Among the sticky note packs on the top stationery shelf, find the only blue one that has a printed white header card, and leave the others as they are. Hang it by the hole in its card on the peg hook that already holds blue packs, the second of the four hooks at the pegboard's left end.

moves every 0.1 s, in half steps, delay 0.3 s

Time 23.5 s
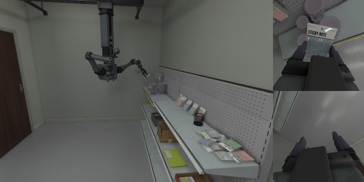C514 R414584706500600500444500417094e341501722 L547585867558581507464533413077e484523930

L529500532491492487500
L540498543488490481500e492560545
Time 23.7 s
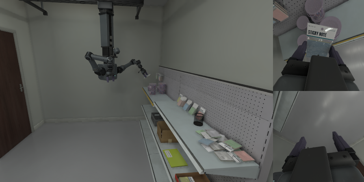C514 R414584706500600500444500417094e341501722 L548585867559580507464534413077e484524930

L547498554484488477500e489586553
L554498562484486475500e483598556
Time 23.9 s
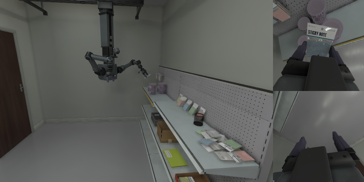C514 R414584706500600500444500417094e341501722 L550585870562578506468532411077e483526933

L556498563484486473500e476592548
L556498563482484473500e466586547
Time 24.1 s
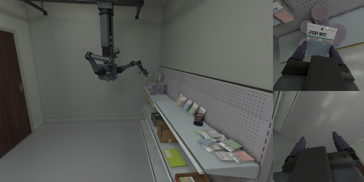C514 R414584706500600500444500417094e341501722 L555585875568573505474530408077e482532937

L554496564482484473500
L554496566484486473500
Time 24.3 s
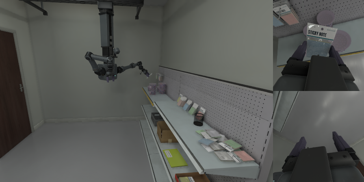C514 R414584706500600500444500417094e341501722 L561585882574567504482526405077e480543944

L554496564484486473500e457562534
L552496562482486473500e456554526
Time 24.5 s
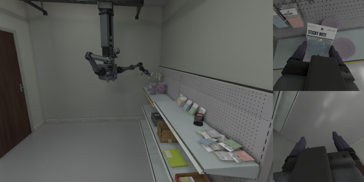C514 R414584706500600500444500417094e341501722 L567585889580560504490520403077e477552948

L547496556484488475500
L542496549486488479500
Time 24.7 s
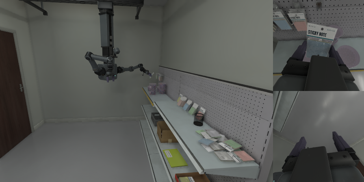C514 R414584706500600500444500417094e341501722 L573585897585552505497515401077e473561952

L531496535490492483500
L522496522493496487500
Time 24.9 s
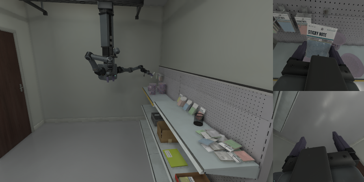C514 R414584706500600500444500417094e341501722 L579584904589544507504508400077e468566955

L511500513
hold
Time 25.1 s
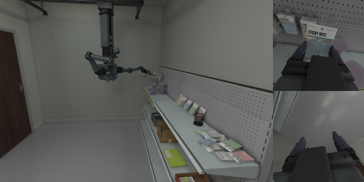C514 R414584706500600500444500417094e341501722 L583584909592538509509503400077e465570957

L502498500500500498500
hold
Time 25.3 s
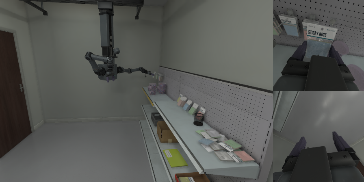C514 R414584706500600500444500417094e341501722 L585584911593535510510500401077e463571958

hold
hold
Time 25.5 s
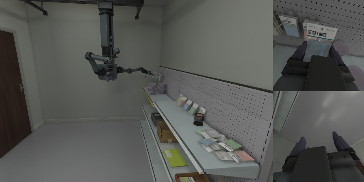C514 R414584706500600500444500417094e341501722 L585584912593535509510500400077e463571958

hold
L499502510
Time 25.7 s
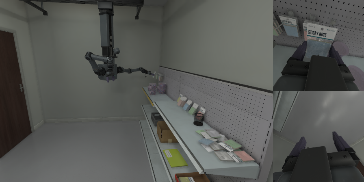C514 R414584706500600500444500417094e341501722 L585584911594534509510500401077e463571958

L498504524
L494510547500498500500e473530508
L491514563e461540511
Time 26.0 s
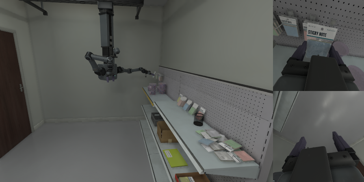C514 R414584706500600500444500417094e341501722 L585584912594534509510500400077e463571958

L491518577e455538512
L490520587e451536512
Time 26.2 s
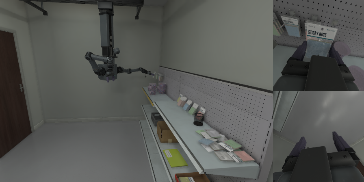C514 R414584706500600500444500417094e341501722 L585584915594534510510500401077e461573958

L488520593e453536508
L488518591
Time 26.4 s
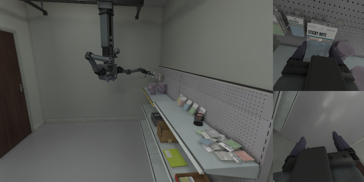C514 R414584706500600500444500417094e341501722 L584586923593534510511500401077e457577960

L490518587500498500500
L493518581
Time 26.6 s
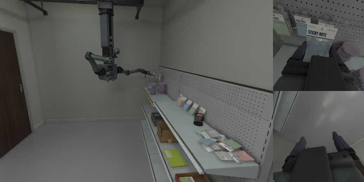C514 R414584706500600500444500417094e341501722 L583589933593534510511500401077e452581961

L499516560
L509514537
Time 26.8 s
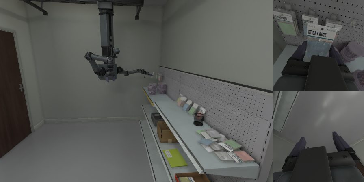C514 R414584706500600500444500417094e341501722 L581591943593534510511500401077e447584962

L520514518
L525512508e520498494
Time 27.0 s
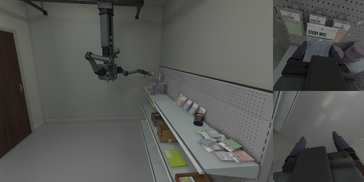C514 R414584706500600500444500417094e341501722 L581593951593534511511500401077e444585962

L522510502
L518508500
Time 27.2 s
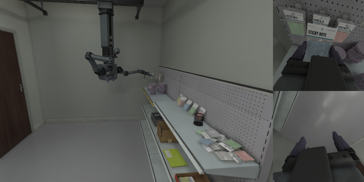C514 R414584706500600500444500417094e341501722 L582594955593534511511500401077e443585963

L514508501
L512506501
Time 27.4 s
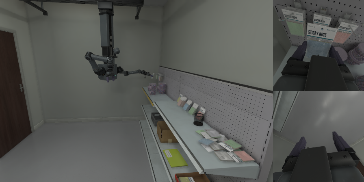C514 R414584706500600500444500417094e341501722 L585596955593534511511500401077e445585962

L512506501
L514506501
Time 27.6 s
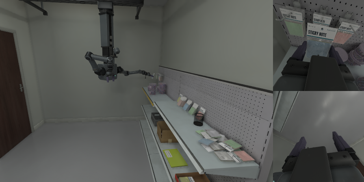C514 R414584706500600500444500417094e341501722 L587597955593534511511500401077e447584962

L516506503
L518508502500500498500
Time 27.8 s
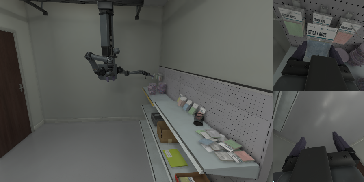C514 R414584706500600500444500417094e341501722 L588597955593534511511500401077e448584962

L522506502501500492500
L526504502501500488500
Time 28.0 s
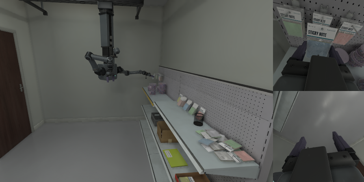C514 R414584706500600500444500417094e341501722 L590598956593534511511500401077e449583961

L532502503501500484500
L534502503502500482500
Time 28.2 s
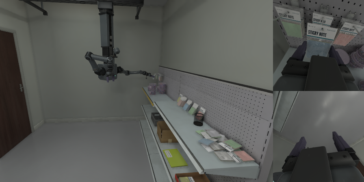C514 R414584706500600500444500417094e341501722 L592599956594533511511500401077e451582961

L534504503502500480500
L532502503502500482500
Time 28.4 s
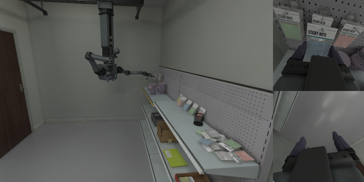C514 R414584706500600500444500417094e341501722 L595599956595528511511500401077e453581961

L526500502503500486500
L518498504501500488500
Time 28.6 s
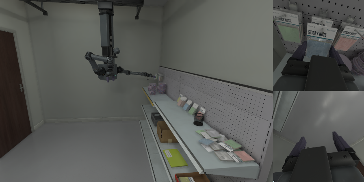C514 R414584706500600500444500417094e341501722 L599600957597521511511500401077e455580960

L513498513501498490500e526462496
L514500505501498492500e538434493
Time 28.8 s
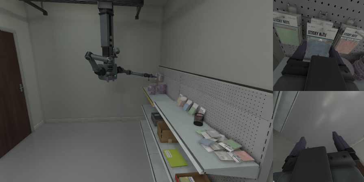C514 R414584706500600500444500417094e341501722 L603600957598514511511500401077e459579959

L520502500499500492500e545442484
L518502498499500492500e538464481
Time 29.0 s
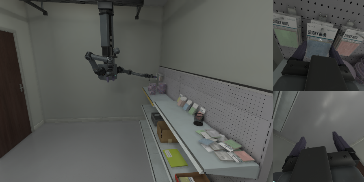C514 R414584705500600500444500417094e341501722 L604600958599510511512500401077e461578958

L510502497499500494500
hold
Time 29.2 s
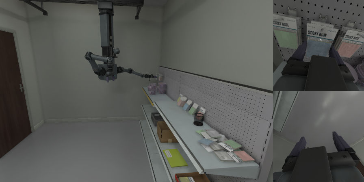C514 R414584706500600500444500417094e341501722 L606600958599507512512500401077e465571957

hold
L500500500500500500517
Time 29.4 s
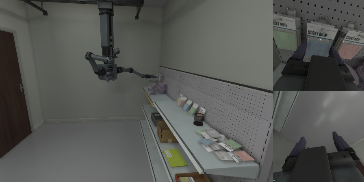C514 R414584706500600500444500417094e341501722 L608600958599504512512500401077e469567955

hold
hold
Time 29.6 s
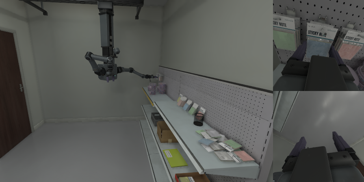C514 R414584706500600500444500417094e341501722 L608600958599503511512499401077e470566954

hold
hold
hold
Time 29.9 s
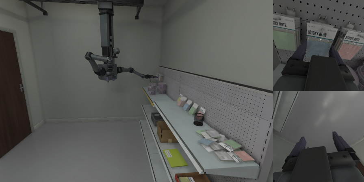C514 R414584706500600500444500417094e341501722 L608600957599503511511499401077e470566954

L498500500
L490502499
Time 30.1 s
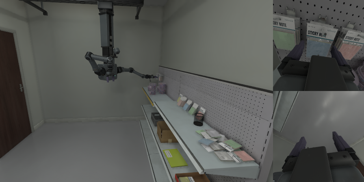C514 R414584706500600500444500417094e341501722 L608600958599503511511499401094e470566954

L478500498
L453498496e448520531
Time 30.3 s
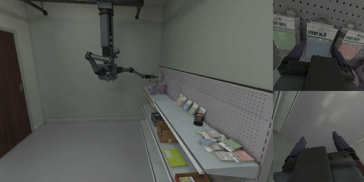C514 R414584706500600500444500417094e341501722 L608600957599503511511499401094e470566954

L433498494e431518536
L425496494e423516535
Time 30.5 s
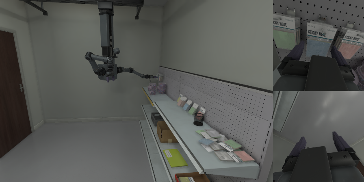C514 R414584706500600500444500417094e341501722 L607600957599503511511499401094e469566955

L429494492
L445496495
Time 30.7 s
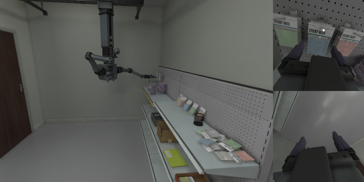C514 R414584706500600500444500417094e341501722 L601600957599503512512499401094e464569958

L466498497
L484498497
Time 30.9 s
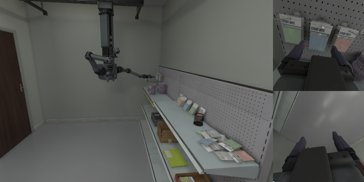C514 R414584706500600500444500417094e341500722 L592599956599503512512499401094e455570962

hold
hold
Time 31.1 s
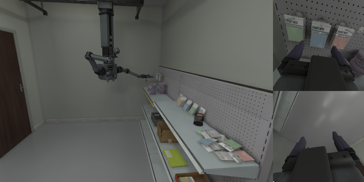C514 R413584706500600500444500417094e341500722 L587599955599503512512499401094e448572964

hold
hold
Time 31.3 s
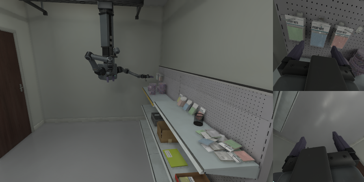C514 R414584706500600500444500417094e341500722 L586599955599503511511499401094e446572965

hold
hold
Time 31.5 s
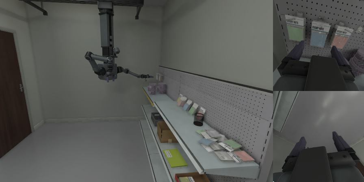C514 R414584706500600500444500417094e341500722 L586599955599503511511499401094e446572965

hold
hold
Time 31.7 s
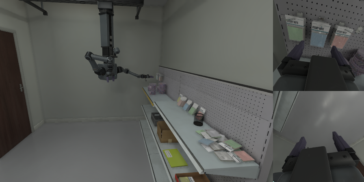C514 R414584706500600500444500417094e341500722 L586599955599503511511499401094e446572965

hold
hold
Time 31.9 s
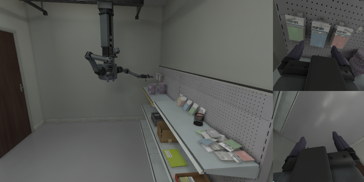C514 R414584706500600500444500417094e341500722 L586599955599503511511499401094e446572965

hold
hold
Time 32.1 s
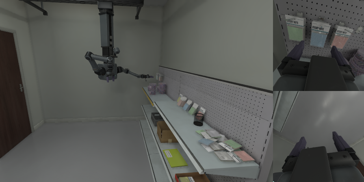C514 R414584706500600500444500417094e341500722 L586599955599503511511499401094e446572965

done
